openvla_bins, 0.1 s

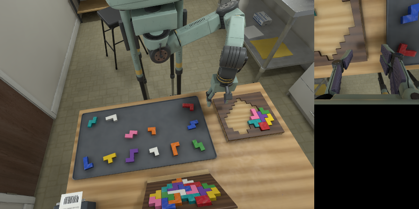R 270 -18 737, 11 55 83, -99 5 10, 64. Base. Camera 704, -10 -55 -83

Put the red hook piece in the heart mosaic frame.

106 127 134 129 130 131 136 128 128 128
